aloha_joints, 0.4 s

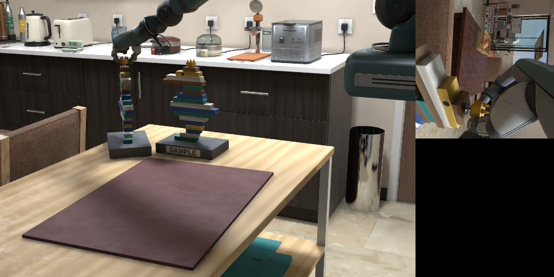R joints 2 61 61 -2 -55, 878 -54 294, 49 -51 -71, 78 62 9, 12, tips 15 28 124, 15 66 125, 7 44 71. Torso joints 787. Base. Camera -121 1377 526, 43 -86 -27, -90 -44 -1
[0.043, 1.070, 1.068, -0.033, -0.954, 0.12, 0.015, 0.028, 0.124, 0.015, 0.066, 0.125, 0.007, 0.044, 0.071, 0.787, 0.000, 0.000, 0.000]

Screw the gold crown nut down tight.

[0.067, 1.212, 0.659, 0.475, -0.427, 0.00, 0.017, 0.045, 0.120, 0.017, 0.051, 0.121, 0.007, 0.044, 0.067, 0.787, 0.000, 0.000, 0.000]
